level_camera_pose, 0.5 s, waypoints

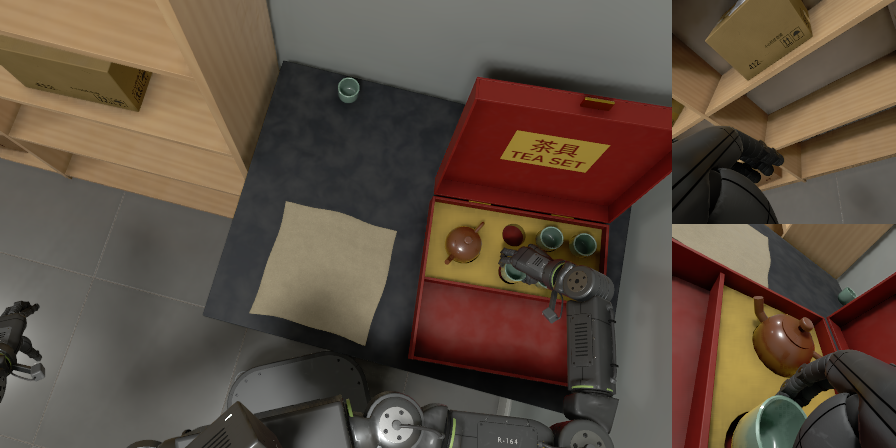R 398 1232 188, 0 100 -1, -72 0 69, 44, tips 13 11 104, 20 66 105, 6 68 105, -9 35 47, -18 35 42. L -587 1134 51, 0 100 0, 21 0 -98, 81, tips 13 10 103, 18 -89 104, 3 -90 105, -11 -90 102, -24 -88 86. Base. Camera 1293, 0 97 23, 100 0 0
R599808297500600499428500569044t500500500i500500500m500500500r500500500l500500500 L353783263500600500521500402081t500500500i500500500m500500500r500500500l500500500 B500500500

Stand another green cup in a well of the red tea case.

R599813297500600500428500569029t501519497i499490499m500490498r501499501
